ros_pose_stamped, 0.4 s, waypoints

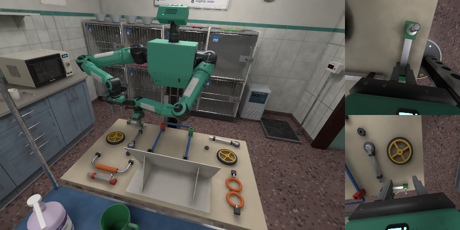R 363 -306 182, 0 0 -100, 1 -100 0, 56. L 238 -212 15, 1 0 -100, -100 6 -1, 15. Base. Camera 1204 249 761, -84 -17 -52, -23 97 5
right_pose: {position: {x: 0.3628, y: -0.3056, z: 0.1819}, orientation: {x: -1.000, y: -0.003, z: -0.001, w: 0.001}}
right_gripper: {position: 0.0559}
left_pose: {position: {x: 0.2380, y: -0.2119, z: 0.0151}, orientation: {x: -0.687, y: 0.726, z: -0.001, w: 0.003}}
left_gripper: {position: 0.0151}
base: {forward: 0.0000, left: 0.0000, turn_left: 0.000}

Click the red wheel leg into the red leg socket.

right_pose: {position: {x: 0.3627, y: -0.3058, z: 0.1819}, orientation: {x: -1.000, y: -0.002, z: 0.001, w: 0.000}}
left_pose: {position: {x: 0.2378, y: -0.2102, z: 0.0154}, orientation: {x: -0.687, y: 0.726, z: -0.002, w: 0.003}}
left_gripper: {position: 0.0003}
base: {forward: 0.0000, left: -0.0003, turn_left: 0.000}
